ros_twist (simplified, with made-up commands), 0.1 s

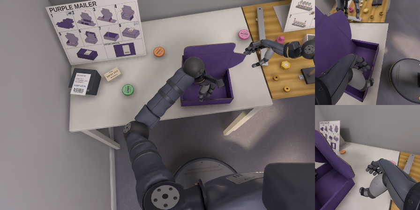R 605 -206 947, -13 65 -75, 98 21 1, 56, tips 15 11 124, 21 82 125, 3 83 125, -13 83 121, -28 85 109. L 462 25 924, -42 13 -90, -58 72 38, 31, tips 15 -24 124, 21 -70 125, 4 -70 125, -13 -71 122, -27 -73 109. Base. Camera 137 198 1772, 35 4 -94, -11 -99 -8

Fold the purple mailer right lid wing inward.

right_twist: {linear: {x: 0.086, y: 0.019, z: -0.010}, angular: {x: 0.33, y: 0.05, z: -0.13}}
right_gripper: {position: 0.056}
right_thumb: {thumb_x: 0.000, thumb_y: 0.000, thumb_z: 0.000}
right_index: {index_x: 0.000, index_y: 0.000, index_z: 0.000}
right_middle: {middle_x: 0.000, middle_y: 0.000, middle_z: 0.000}
right_ring: {ring_x: 0.000, ring_y: 0.000, ring_z: 0.000}
right_little: {little_x: 0.000, little_y: 0.000, little_z: 0.000}
left_twist: {linear: {x: 0.067, y: -0.035, z: -0.060}, angular: {x: 0.10, y: 0.14, z: -0.45}}
left_gripper: {position: 0.031}
left_thumb: {thumb_x: 0.000, thumb_y: 0.000, thumb_z: 0.000}
left_index: {index_x: 0.000, index_y: 0.000, index_z: 0.000}
left_middle: {middle_x: 0.000, middle_y: 0.000, middle_z: 0.000}
left_ring: {ring_x: 0.000, ring_y: 0.000, ring_z: 0.000}
left_little: {little_x: 0.000, little_y: 0.000, little_z: 0.000}
cmd_vel: {linear: {x: 0.000, y: 0.000}, angular: {z: 0.00}}
